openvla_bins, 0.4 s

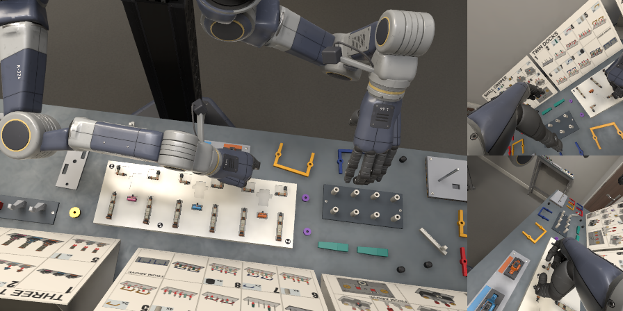R 2 27 972, -5 19 98, 99 10 3, 15, tips 17 25 106, 17 67 107, 7 43 73, -10 40 65, -22 39 59. L 227 -12 786, -3 35 94, 12 -93 35, 96, tips 15 12 123, 21 -106 124, 4 -106 125, -13 -107 122, -28 -104 102. Base. Camera 1006, 2 -35 -93

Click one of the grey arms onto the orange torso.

151 157 141 177 140 134 49 128 128 128 128 128 128 128 128 128 128 128 128 128 128 128 128 128 128 128 128 128 255 128 128 128 128 128 128 128 128 128 128 128 128 128 128 128 128 128 128
